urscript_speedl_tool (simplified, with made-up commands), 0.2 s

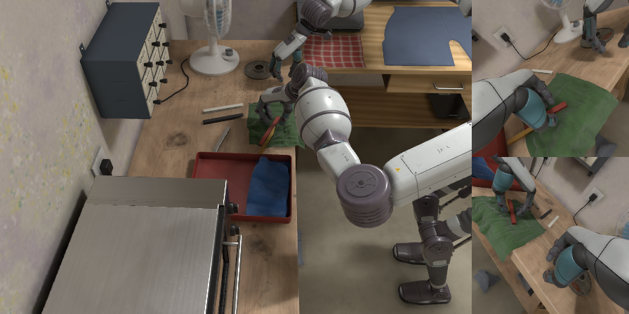R 149 979 1313, 0 100 1, -94 1 -34, 24, tips 21 36 153, 30 80 155, 6 81 154. L 97 999 1089, 1 100 0, 88 -1 -47, 25, tips 22 -35 153, 30 -81 155, 6 -81 154. Base. Camera 1855, -3 74 67, 100 4 0

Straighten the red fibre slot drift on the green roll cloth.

right: speedl(in_tool([0.000, 0.000, 0.000, 0.00, 0.00, 0.00]), a=5)
right: rq_move(203)
right: set_thumb([0.000, 0.000, 0.000])
right: set_index([0.000, 0.000, 0.000])
right: set_middle([0.000, 0.000, 0.000])
left: speedl(in_tool([0.005, 0.006, 0.014, -0.03, -0.03, -0.01]), a=5)
left: rq_move(200)
left: set_thumb([0.000, 0.000, 0.000])
left: set_index([0.000, 0.000, 0.000])
left: set_middle([0.000, 0.000, 0.000])
set_base([0.000, 0.000, 0.00])
